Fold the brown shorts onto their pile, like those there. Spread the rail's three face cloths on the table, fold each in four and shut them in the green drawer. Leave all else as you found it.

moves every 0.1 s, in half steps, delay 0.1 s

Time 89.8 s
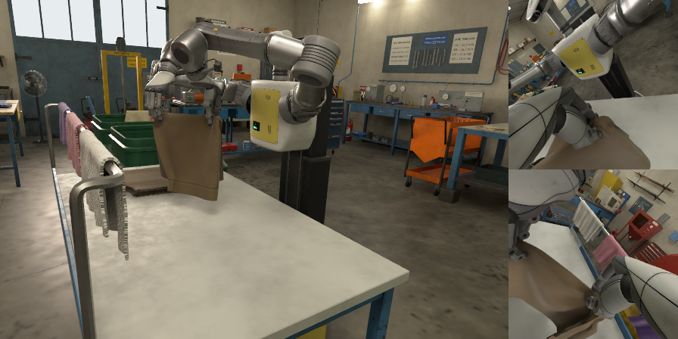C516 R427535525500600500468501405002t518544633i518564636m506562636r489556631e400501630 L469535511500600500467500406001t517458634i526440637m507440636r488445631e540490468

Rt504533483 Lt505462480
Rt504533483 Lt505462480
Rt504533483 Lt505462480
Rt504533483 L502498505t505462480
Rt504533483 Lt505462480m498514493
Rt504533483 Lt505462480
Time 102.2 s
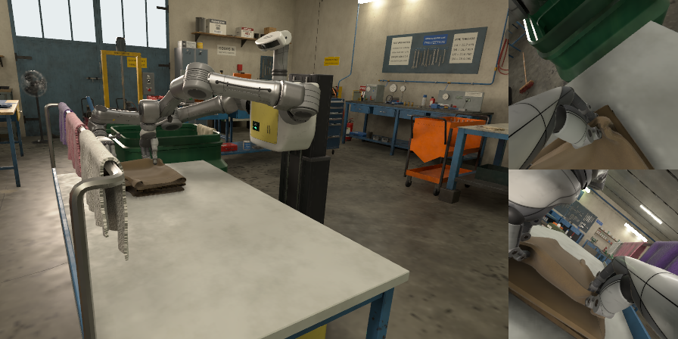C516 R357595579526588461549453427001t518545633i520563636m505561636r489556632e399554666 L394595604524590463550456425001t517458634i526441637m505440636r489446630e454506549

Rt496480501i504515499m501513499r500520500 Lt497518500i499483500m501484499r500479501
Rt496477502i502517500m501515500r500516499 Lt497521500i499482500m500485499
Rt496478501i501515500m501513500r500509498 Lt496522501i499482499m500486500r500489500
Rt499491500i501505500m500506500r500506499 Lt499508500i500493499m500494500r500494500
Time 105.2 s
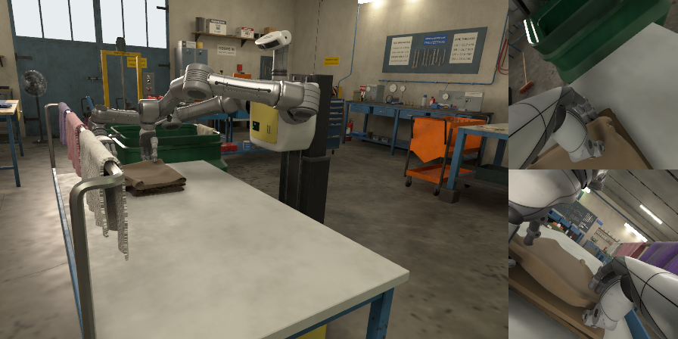C516 R356594582526588461549453427040t514523634i525579635m506579635r489580631e399553667 L392594606525590463550456425040t514478634i524422635m506421635r489421631e454507552

R496492513e496488494 L496494513
R498494508e497490492 L498496508
hold
hold
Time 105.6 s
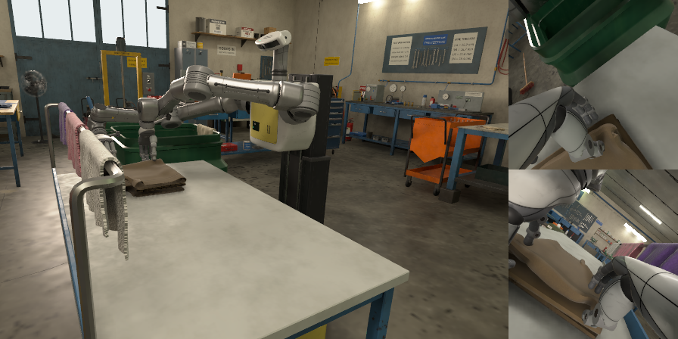C516 R354593584526588461549453427040t514523634i525579635m506579635r489580631e398551667 L391594609525590463550456425040t514478634i524422635m506421635r489421631e453508554

hold
R504492500 L503492499
R504480500e500484491 L503480499e499496502
R504462500e500468491 L504464500e497480501
R504448500e500456491 L504450500e499466502
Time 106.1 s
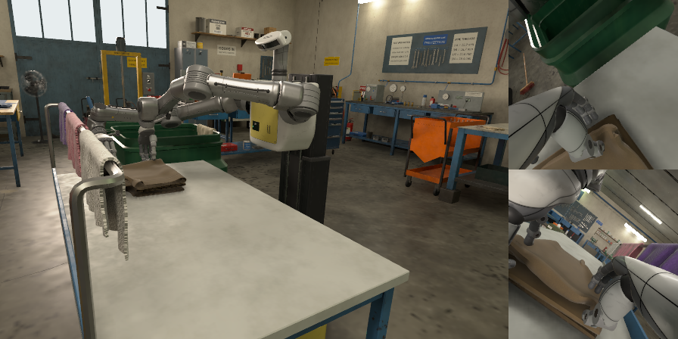C516 R354592584526588461549453427040t514523634i525579635m506579635r489580631e398550668 L391592609524590463550456425040t514478634i524422635m506421635r489421631e453507554

R504446500e500456491 L504448500e498464504
R504452500e498458490 L503452499e498466504
R503460499e499460488 L503460499e498470504
R503462499e499462488 L503462499e498472504
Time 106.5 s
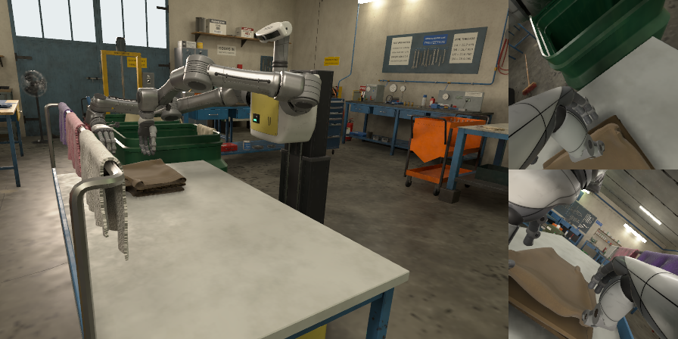C516 R355581584526588461549453427040t514523634i525579635m506579635r489580631e398539668 L391581609524590463550456425040t514478634i524422635m506421635r489421631e454496554

R504468500e500466487 L504468500e497474505
R504480500e501472485 L505480498e497484507
R504492500
L503498499
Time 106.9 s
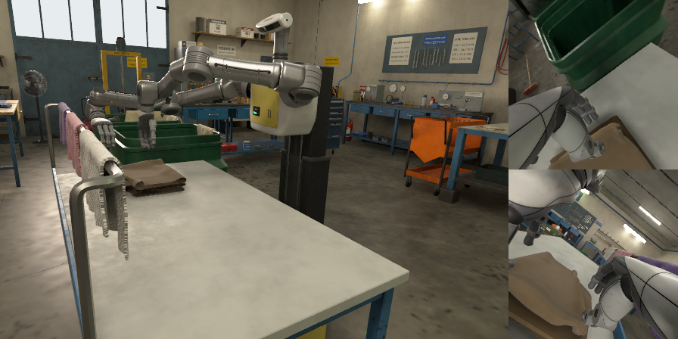C516 R355576584526588461549453427040t514523634i525579635m506579635r489580631e398534667 L391576609525590463550456425040t514478634i524422635m506421635r489421631e453491554

hold
hold
R504492506500508496500 L510490489505492503500
R502490510501514494500 L516484477508484506500
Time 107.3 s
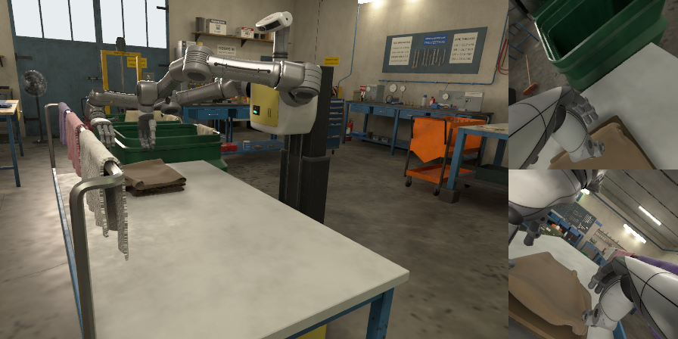C516 R354576584526588461549453427040t514523634i525579635m506579635r489580631e398534669 L391576609525590463550456426040t514478634i524422635m506421635r489421631e454490552

R500490513502518492500 L518480467512480508500
R500490513500518491500 L519480465512480508500
R501490516501518489500 L518480462512478508500e516468443
R501490516501518489500 L519480465512478508500e519466447
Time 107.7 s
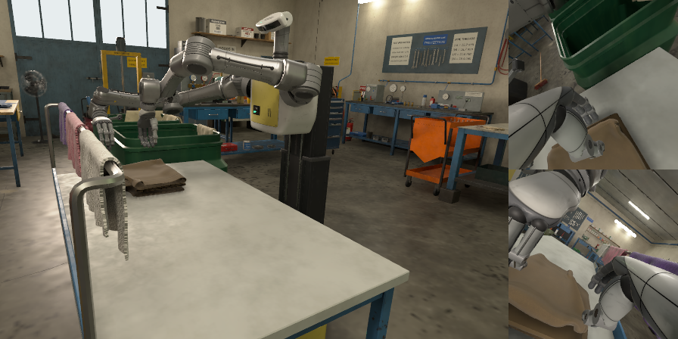C516 R354574587527587458536451421040t514523634i525579635m506579635r489580631e400535676 L394573603524594474563465430040t514478634i524422635m506421635r489421631e457482539

R498488517501520489500 L521478461512478508500e522468446
R498488517501520489500 L520478459514478509500e524470445
R498488517501520489500 L521478457514476509500
R498488517501520489500 L522480455514476509500
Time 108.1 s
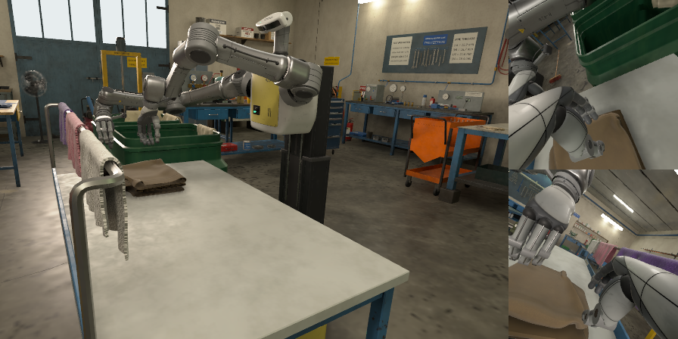C516 R353572591528585455521449416040t514523634i525579635m506579635r489580631e401535684 L397569595521597486575475439040t514478634i524422635m506421635r489421631e463474527

R498488517499522488500 L521482452514476507500
R498488517499522488500 L522482450514474507500
R500490518502522487500 L523482449514474509500
R498488517502522487500 L523484449514474509500e537508431
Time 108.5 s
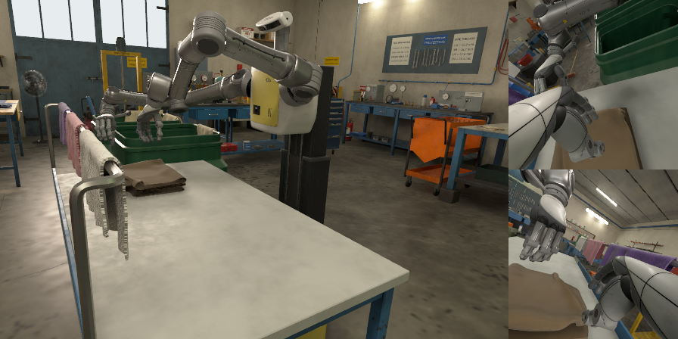C516 R352571594528583452505448414040t514523634i525579635m506579635r489580631e403535691 L400565587517599498585484450040t514478634i524422635m506421635r489421631e468470518

R499488515501522489500 L521484448515474510500e540522426
R499488515499524488500 L519484447515474510500e544534423
R498490517500524487500 L520486445515472510500e545544424
R498490517502524487500 L519488442515472510500
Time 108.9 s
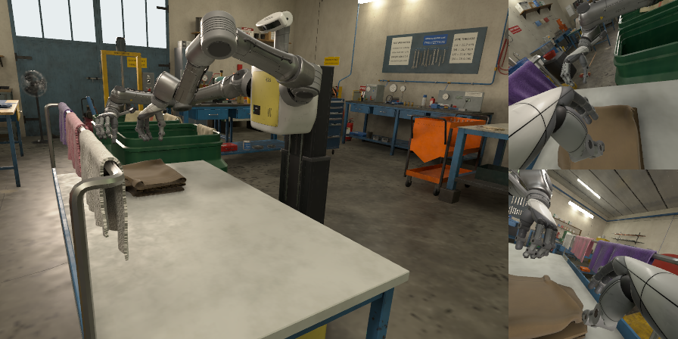C516 R351568597527581447484450415040t514523634i525579635m506579635r489580631e407533701 L404562576508599512595497469040t514478634i524422635m506421635r489421631e480476497

R498488514502522487500 L518488444515472510500
R498490514502522487500 L516492443515474510500
R498490514500524487500e508478526 L514494443515474510500
R498490514502524487500 L514494443515472510500
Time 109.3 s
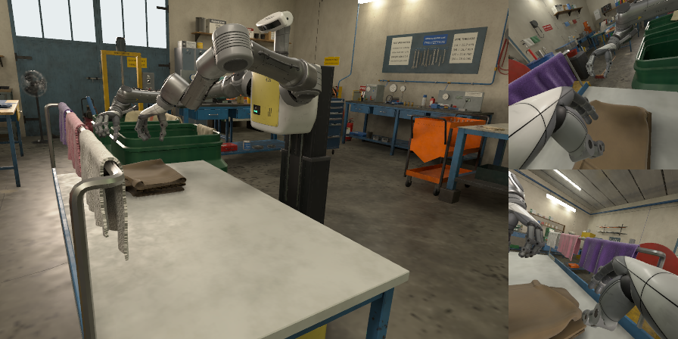C516 R350567600526579445467453418040t514523634i525579635m506579635r489580631e409530706 L406560566498597522599505486040t514478634i524422635m506421635r489421631e489484486

R498490513501522489500 L513494444515472510500
R499490511501522489500 L512496443514474509500
R499492511502524487500 L511498445514474509500e546542469
R497492510502524487500 L511498445515474510500e550542471
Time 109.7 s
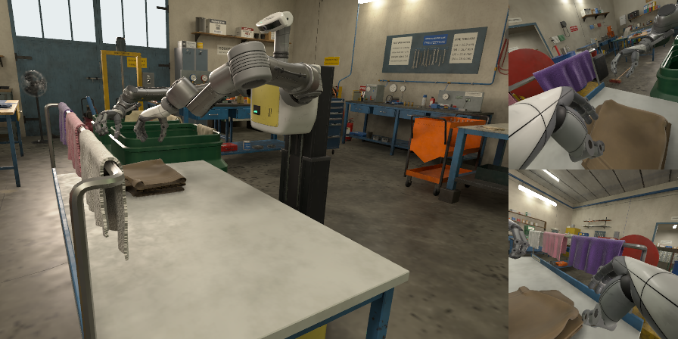C516 R349565603523577441448458426040t514523634i525579635m506579635r489580631e411522713 L408558553485594532599513509040t514478634i524422635m506421635r489421631e503497475

R497492510501522489500 L508500446515474510500
R500494509501522489500 L508502446514474509500
R499490506501522489500 L506500450514474509500
R499494506502520487500 L508504451514476509500
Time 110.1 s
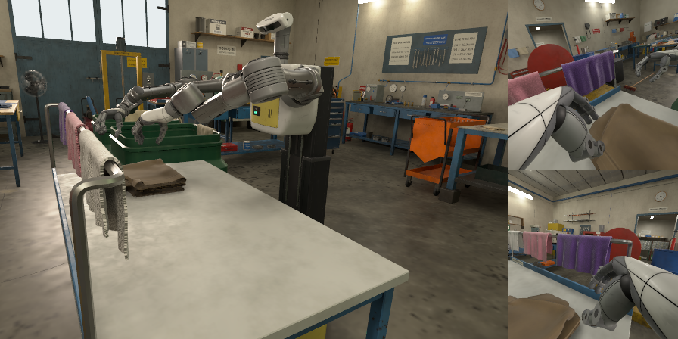C516 R347564605520576438433464435040t514523634i525579635m506579635r489580631e412514716 L409558542472588537594518529040t514478634i524422635m506421635r489421631e513506470

R500494504501520489500 L506504452513476511500
R500494504503520490500 L505504453513476511500
R501494503503518490500 L505504458512478508500e528530493
R501494503501518489500 L505504462512480508500
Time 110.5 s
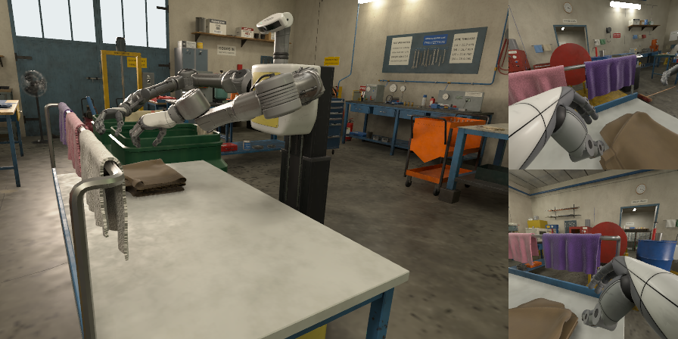C516 R347563606517575436421471446040t514523634i525579635m506579635r489580631e411500714 L409559532460583539586520546040t514478634i524422635m506421635r489421631e521514467

R500496504500518491500 L502504463512480508500
R499498506502518492500 L502506463512478508500
R500498504504516491500 L503504466510480507500
R500498504504516491500 L503506470509480509500
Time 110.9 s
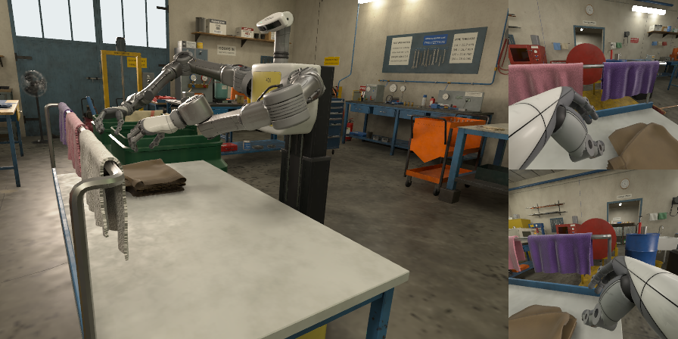C516 R346562606513573433413476456040t514523634i525579635m506579635r489580631e408481706 L409560525450577539577520560040t514478634i524422635m506421635r489421631e526520467

R500498504503510493500 L501502479506486505500
R501500503504504497500 L502502492
hold
hold
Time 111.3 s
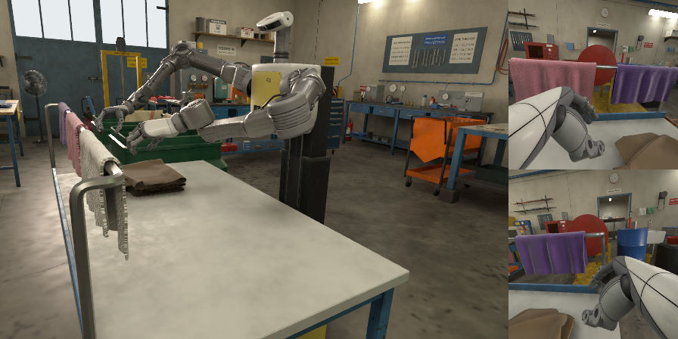C516 R345562607512574434410480462040t514523634i525579635m506579635r489580631e408477702 L409560521445574538572519567040t514478634i524422635m506421635r489421631e527523467

hold
hold
R505498498
R506498492500498500500
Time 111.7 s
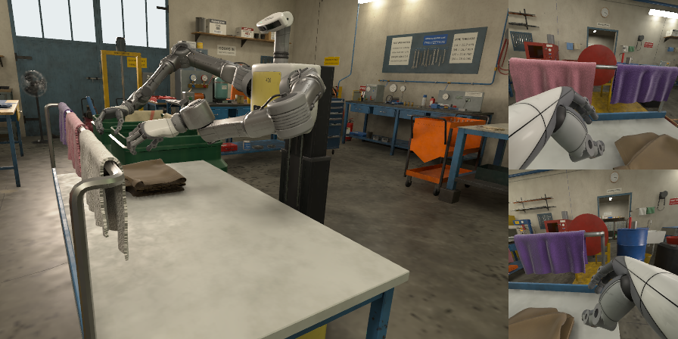C516 R346562607512574434410480461040t514523634i525579635m506579635r489580631e408477702 L409560521445574538572519567040t514478634i524422635m506421635r489421631e527523467

R510498480500494500500
R515500465500488500500
R520500450501484498500
R525502439501480498500
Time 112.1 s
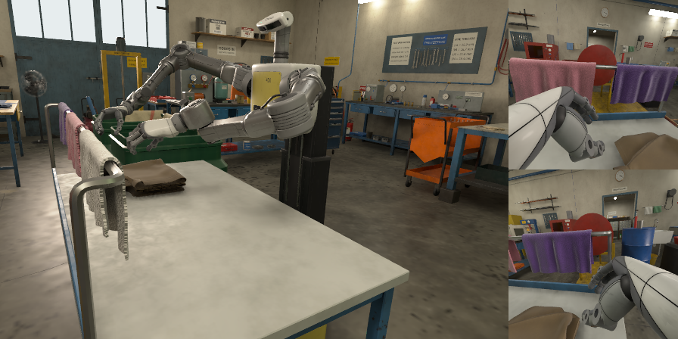C516 R348563600518574435413481455040t514523634i525579635m506579635r489580631e406479700 L409560521445574538572519567040t514478634i524422635m506421635r489421631e527523467

R529502430501476498500
R531502426501476498500
R531500426500476500500
R529498430500478500500e482576482
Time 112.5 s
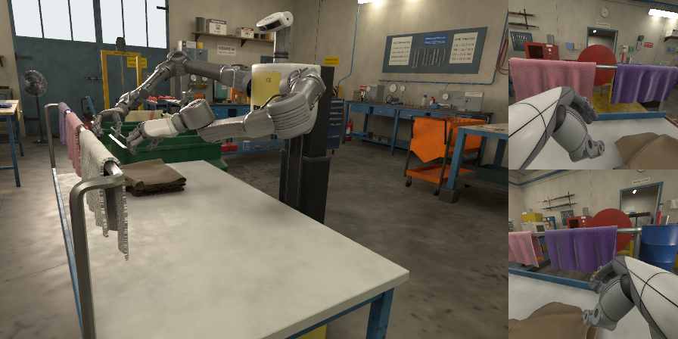C516 R354564585530575440422483440040t514523634i525579635m506579635r489580631e402490696 L409560521445574538572519567040t514478634i524422635m506421635r489421631e527523467

R522498442500482500500e486584487
R512496452499488502500e491592491 Le497500501
R499496466e496598494 Le497502501
R486496482501502503500e504598500
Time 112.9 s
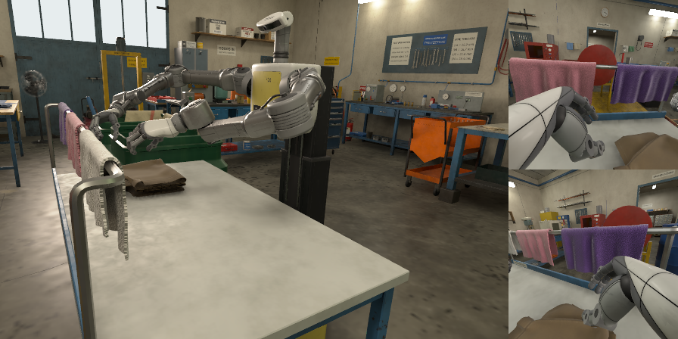C516 R356564575535575444428483432040t514523634i525579635m506579635r489580631e400508695 L409560521445574538572519567040t514478634i524422635m506421635r489421631e527523467

R474496499501508503500e509598500
R463498518501512503500e514592502
R455502534499518502500e519586507
R451506545500522500500e522580509
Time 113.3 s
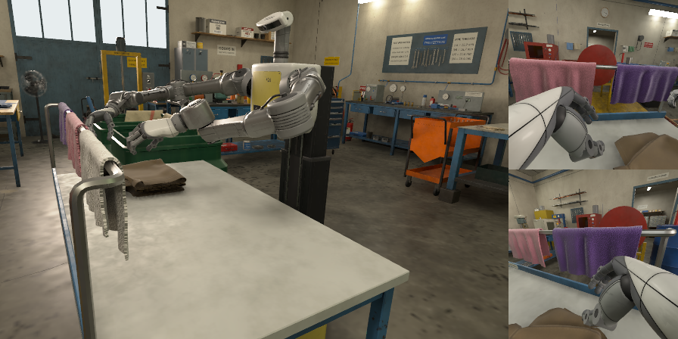C516 R348564578529577443423483438040t514523634i525579635m506579635r489580631e403526696 L409560521445574538572519567040t514478634i524422635m506421635r489421631e527523467

R454508553503522499500e523572507
R457510557503522499500e522558509
R463510553503520499500e520550505
R472508544501516498500e516540503
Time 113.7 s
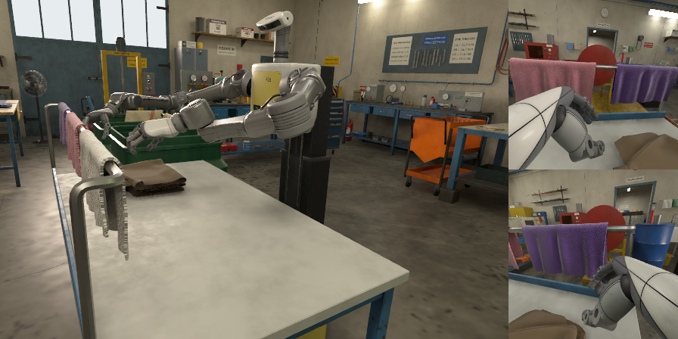C516 R339566588522577440415485449040t514523634i525579635m506579635r489580631e407536699 L409560521445574538572519567040t514478634i524422635m506421635r489421631e527523467

R483506532501512498500e511526501
R492502516e504512497
R500498504e499504493
hold
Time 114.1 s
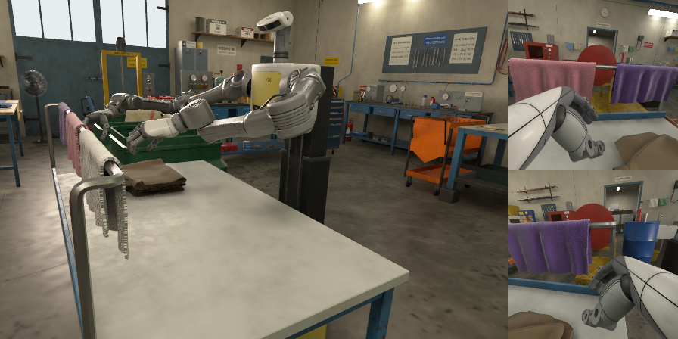C516 R335568594519577439412486455040t514523634i525579635m506579635r489580631e410542700 L409560521445574538572519567040t514478634i524422635m506421635r489421631e527523467

hold
hold
R500500496 L488504501
R497502492 L475512501
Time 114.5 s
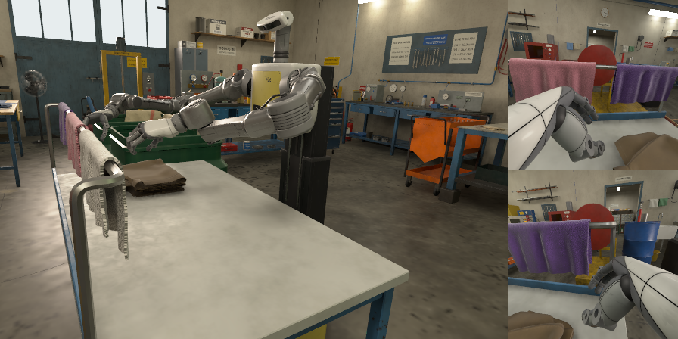C516 R335568594519577440412486455040t514523634i525579635m506579635r489580631e410542700 L408561521445574538572519567040t514478634i524422635m506421635r489421631e526524467

R495506487 L462520501500502500500e463510513
R495508487 L455522501501502498500
R494508486 L451524501
R493508483 L448526502
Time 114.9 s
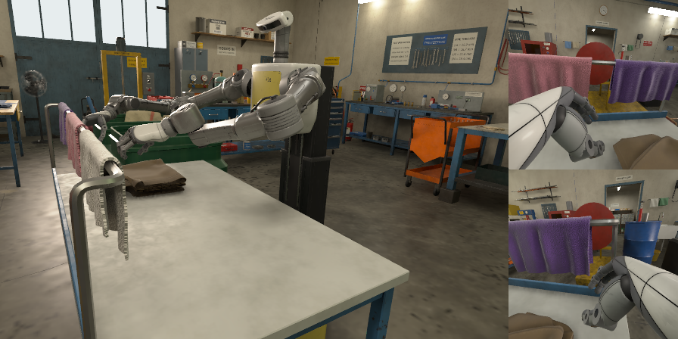C516 R334570591519577440412486455040t514523634i525579635m506579635r489580631e409543697 L398566522446575539573518566040t514478634i524422635m506421635r489421631e518526470

R491508482 L443526499499500497500
R489510481 L439526497499502497500
R487510481 L440524496e448508526
R487508481 L441522494500500500500
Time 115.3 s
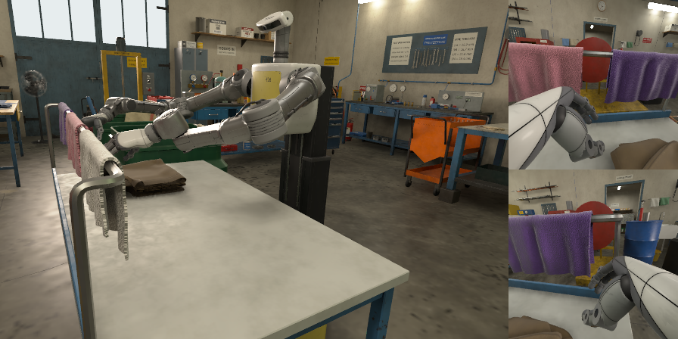C516 R331573587519577440412486455040t514523634i525579635m506579635r489580631e407544692 L385572521448576540574517565040t514478634i524422635m506421635r489421631e508529475

R486506482 L442518492501500498500
R486504482 L444516491499502497500
R485504484502502501500 L448514488
R485502484 L452510488500500500500
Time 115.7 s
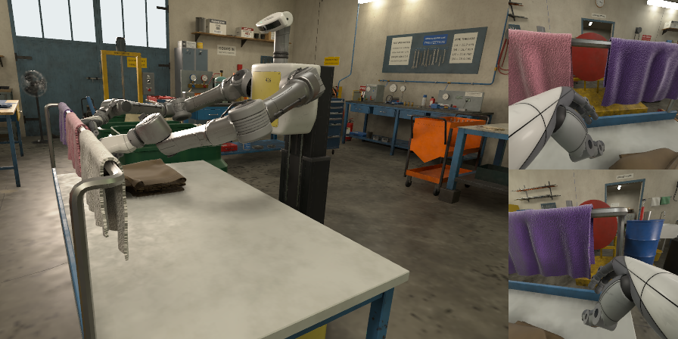C516 R327574584519578440412487455040t514523634i525579635m506579635r489580631e405545686 L373576519450577540575516564040t514478634i524422635m506421635r489421631e499530481

R486500487 L457506488501500498500
R487500489 L464504487e465490523
R487498489 L470502488
R490498489 L475500488498500499500
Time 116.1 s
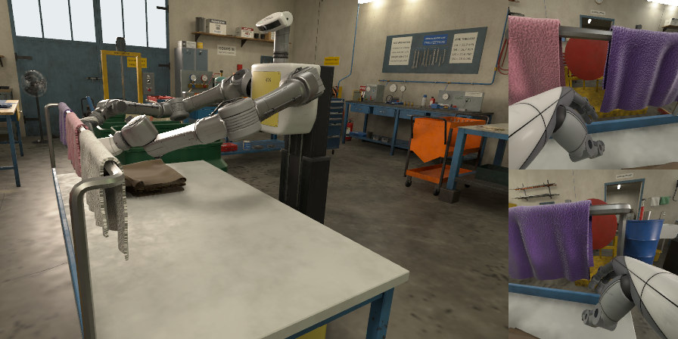C516 R323575581519578440412487455040t514523634i525579635m506579635r489580631e404544681 L364578517451577541576515564040t514478634i524422635m506421635r489421631e493529485

R493498492 L480498490
R494498495 L485496490500502500500
hold
L499498497500500500500
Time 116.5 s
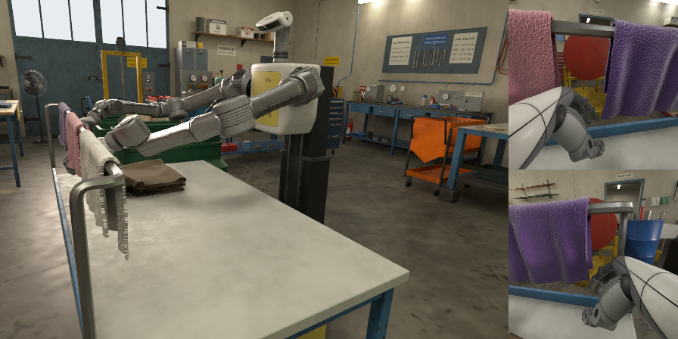C516 R322575580519578440412487455040t514523634i525579635m506579635r489580631e403544679 L361578515452577542577514562040t514478634i524422635m506421635r489421631e490527487

hold
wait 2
R502498501
R499500502
R496502505
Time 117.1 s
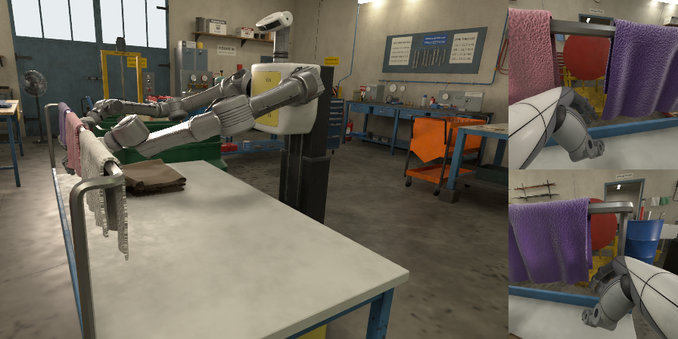C516 R321575580518578440411487455040t514523634i525579635m506579635r489580631e403544679 L361578515452577541577514563040t514478634i524422635m506421635r489421631e489527487

R496504505
R497504505
R497504505499498502500
R497504505
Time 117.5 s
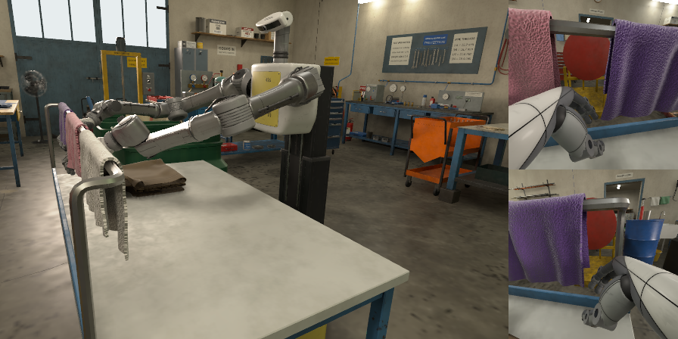C516 R320577581519578440412486455040t514523634i525579635m506579635r489580631e403544678 L360578515452577541577514563040t514478634i524422635m506421635r489421631e489527487

R498502504
hold
hold
hold
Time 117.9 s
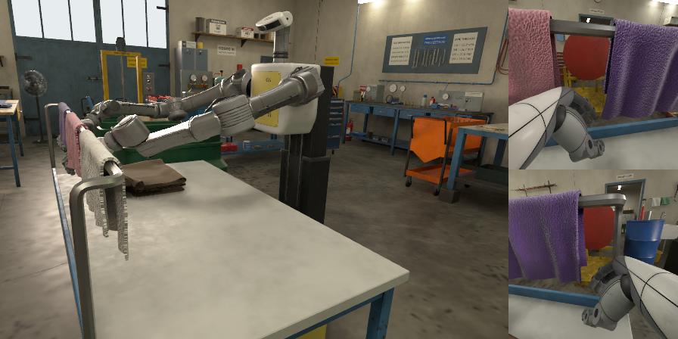C516 R319578582519578440412486455040t514523634i525579635m506579635r489580631e403544678 L360578515452577541577514563040t514478634i524422635m506421635r489421631e489527487

hold
hold
hold
hold
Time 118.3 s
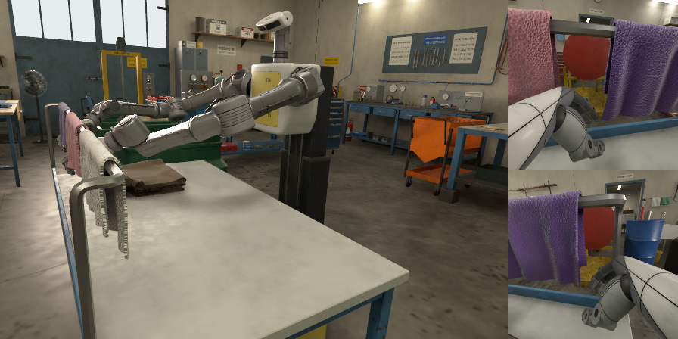C516 R319577582519578440412486455040t514523634i525579635m506579635r489580631e403544678 L361578515452577541577514563040t514478634i524422635m506421635r489421631e489527487

hold
hold
R504494495 L503494504
R507488490 L501490507
R510484485 L497486510
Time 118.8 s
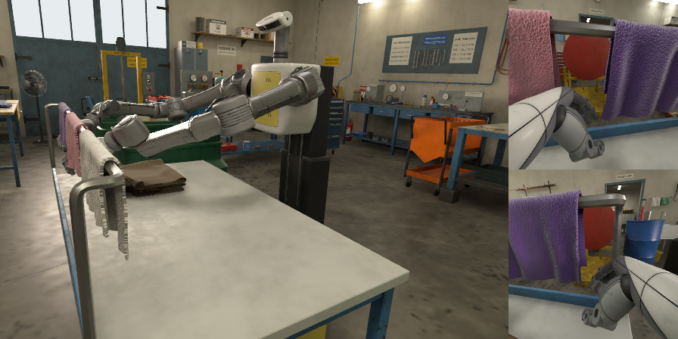C516 R319577581519578440412486455040t514523634i525579635m506579635r489580631e403544677 L360577516452577541577514563040t514478634i524422635m506421635r489421631e489527487

R510480483 L497484512
R512478479 L496480513
R513474477500502500500 L495478515
R515472478 L492478516
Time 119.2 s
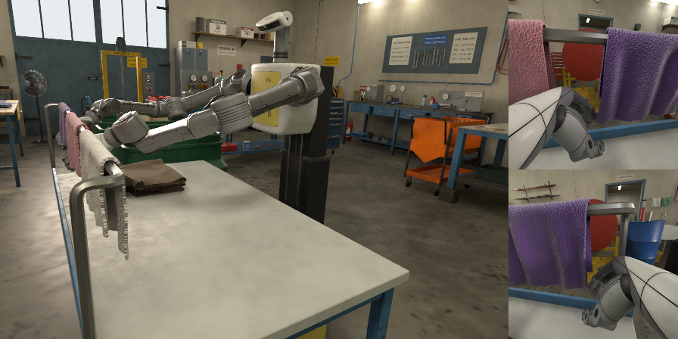C516 R321574577518578440412486455040t514523634i525579635m506579635r489580631e402543676 L359574518452577541577514563040t514478634i524422635m506421635r489421631e487525488

R515472478 L493478514
R514474480 L496480513
R514476480 L496482513
R514478485 L497484512e484482510
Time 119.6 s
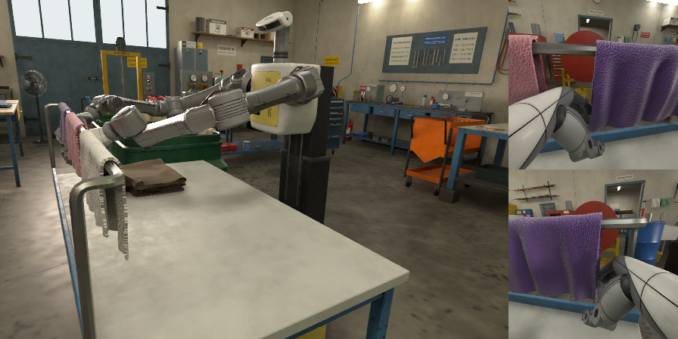C516 R323568573518578440411486456040t514523634i525579635m506579635r489580631e402542675 L357570522452577541577514563040t514478634i524422635m506421635r489421631e485523489

R511482487 L498488508e487486509
L500492504e492496507
hold
hold
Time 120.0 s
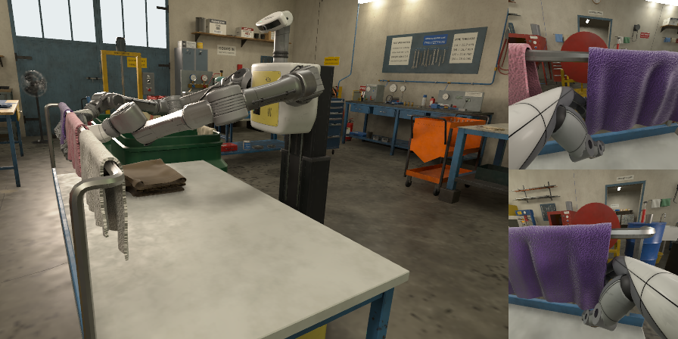C516 R324566571518578440411486456040t514523634i525579635m506579635r489580631e402541675 L356569523452577541577514563040t514478634i524422635m506421635r489421631e484521490

R504496500
hold
hold
hold
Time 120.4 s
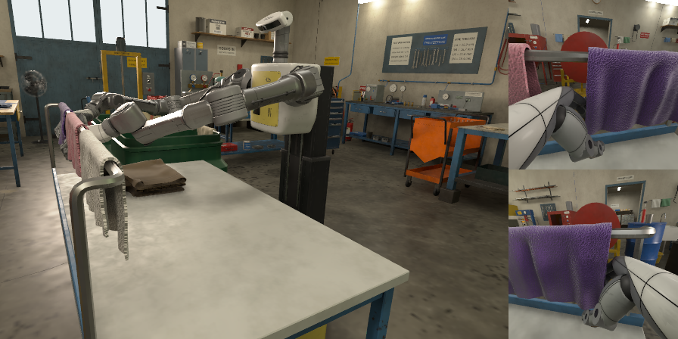C516 R324566571518578440412486456040t514523634i525579635m506579635r489580631e402541675 L356569523452577541577514563040t514478634i524422635m506421635r489421631e484521490

hold
hold
hold
hold
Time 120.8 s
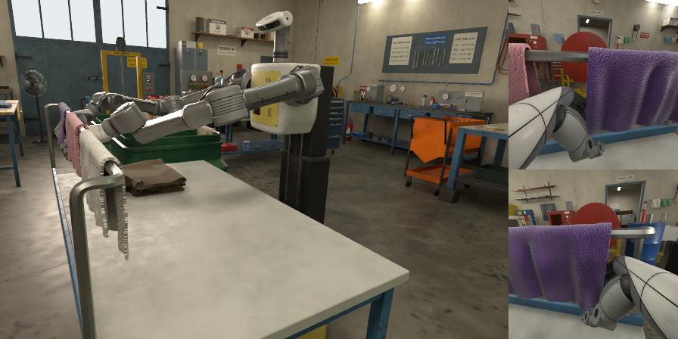C516 R324566571518578440412486456040t514523634i525579635m506579635r489580631e402541675 L356569523452577541577514563040t514478634i524422635m506421635r489421631e484521490

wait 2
Ri500501500 Li500499500r500501500
Rt501503500i500497500m500497500r500497500 Lt500497500i500503500m500503500r500503500
Rt500504499i500499500m500499500r500495500 Lt500496500i500502500m500501500r500505500
Rt501515497i499493499m500496499r500495500 L503496499t501483497i500509499m500504499
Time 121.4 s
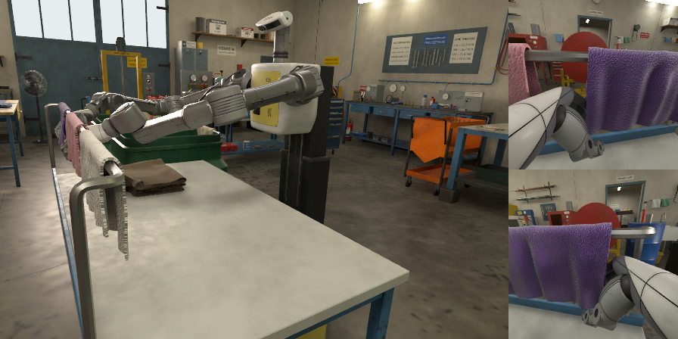C516 R324566571518578440412486456036t514525634i525577635m506577635r489577631e402541675 L356569523452577541577514563036t514476634i524423635m506423635r489424631e484521490

Rt500501500i500499500m500498500r500499500 Lt500499500i500501500m500502500r500501500
Rt500503500i500498500r500498500 Lt500493499i500504500m500503500r500502500
Rt500506499i500495500m500497500r500496500 Lt499506502i500498501m500499501r500501500
Rt500500501i500498501m500498501r500497500 Lt500501501i500502500m500502500r500502500
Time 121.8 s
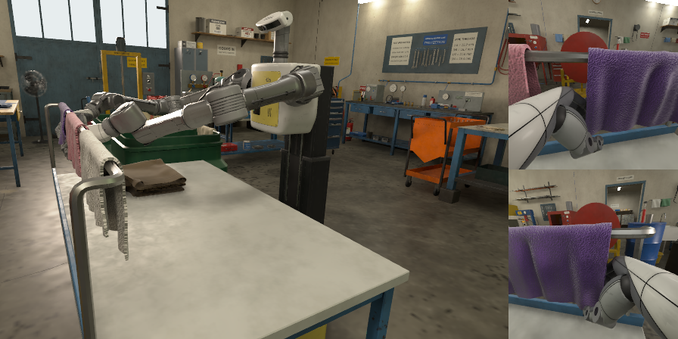C516 R324566571518578440412486456027t515531633i525574635m506575635r489574631e402541675 L356568523452577541577514563026t515469633i524427635m506425635r489426631e484521490

R503498499t499500500m500499500r500498500 L503498499t499501500i500501500m500501500r500503500
Rt500508498i499495499m500496499r500497500 Lt500492498i500505499m500503499r500505500
R503496499t501518495i499490497m500493498r500496500 L503498499t500500501i501500500m500502500r499500500
Rt501513497i499493498m500495499 Lt500497500i500501500m500501500r500501500
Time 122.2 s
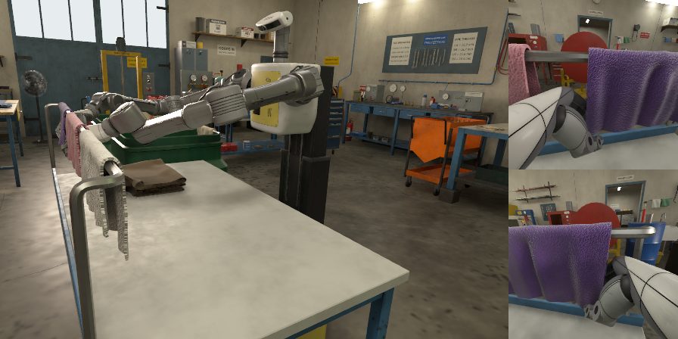C516 R324566571518578440412486456013t517540632i524568634m506570634r489570631e402541675 L356568523452577541577514563022t516467633i525430635m506427635r489430631e484521490

Rt501516494i499491497m500494498r500497500 Lt501489497i499506498m500503499r500502500
Rt500511496i499493498m500495499r500497500 L503498499t500499500i500502500m500502500r500502500
Rt499506498i500495499m500497500 Lt499500500i500499500m500500501r500502500
Rt499503500i500496500r500498500 Lt500493498i500503500m500502500r500502500
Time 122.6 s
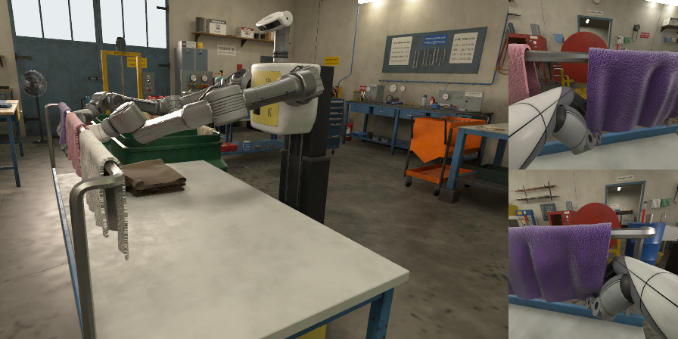C516 R324566571518578440412486456000t518548630i524564633m506564633r489566631e402541675 L356568523452577541577514563018t516464633i525432635m506429635r488431631e484521490

Rt499500501i500497500r500497500 Lt499503501i500499501m500500501r500499500
Rt498497502i500499500m500500501 Lt499501501i500499501m500501500r501500500
Rt499501500i500496499m500499500r500497500 Lt500495499i500503499m500503499r500503500
R503498499t499501499i500497499m500499500 L503498499t500501501i500501500m500502500r500502500
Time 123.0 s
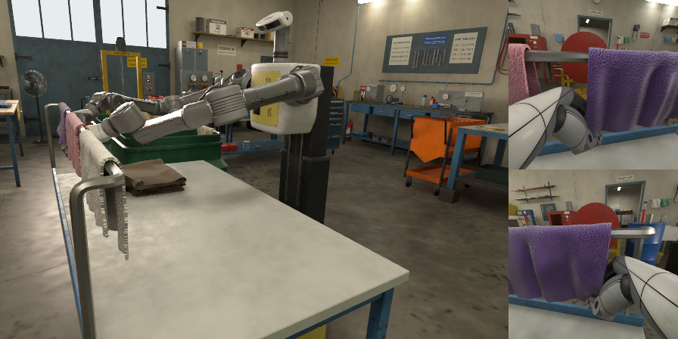C516 R324566571518578440412486456002t518545632i524563634m506564634r489563631e402541675 L356568523452577541577514563016t516463634i524432635m506430635r489432631e484521490

Rt499501500i500498500m500499500r500498500 Li500503500m500504500r500502500
Rt499499501i500500501 Lt500495499i500503500m500501500r500502500
Rt499498501m500500501 Lt502480493i499510497m500505498r500503500
Rt499498501r500499500 Lt500501500i500500501m500502500r499500500
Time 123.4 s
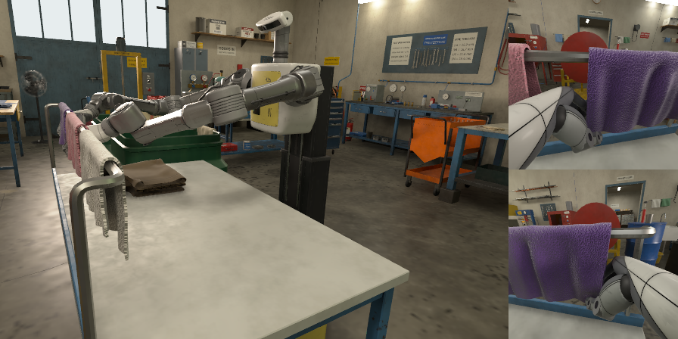C516 R324566571518578440412486456003t518544632i524563635m506563634r489561631e402541674 L356568523452577541577514563004t518456632i524438634m506434634r489435632e484521490

Rt500505499i500496499m500498500r500498500 L503498499t499505502i501500501m500503501r500502500
Rt501512495i499492497m500496498 Lt498508502i501497501m500503501
Rt501512495m500495498 L503498499t500496499i500503499m500501500r500504500
Rt500509496m500497499r500499500 Lt502482494i498510497m500504498r500504500
